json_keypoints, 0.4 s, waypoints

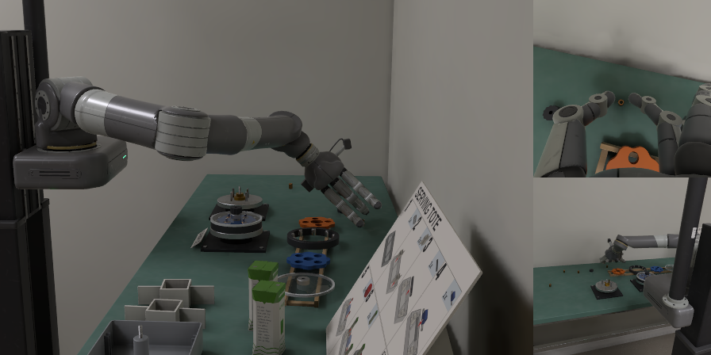R 763 120 54, 71 5 -70, 12 -99 5, 23, tips 0 -24 176, 30 122 159, 0 21 178, -30 121 161. Base. Camera 596 -1632 519, -4 98 -22, 100 4 0
{"arm": {"points": [677.5, 114.0, 138.0, 760.0, 141.0, 52.5, 765.2, 98.9, 54.8], "thumb": [0.0, -24.5, 175.7], "index": [30.3, 122.3, 159.2], "middle": [0.0, 21.4, 178.0], "ring": [-30.3, 120.6, 160.7]}, "base": [0.0, 0.0, 0.000]}

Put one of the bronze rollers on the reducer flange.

{"arm": {"points": [677.2, 114.0, 131.6, 760.4, 141.1, 46.7, 765.5, 98.1, 49.0], "thumb": [0.0, -24.5, 175.9], "index": [30.3, 125.2, 156.2], "middle": [0.0, 22.2, 178.2], "ring": [-30.3, 125.0, 157.2]}, "base": [-0.2, 0.0, 0.000]}
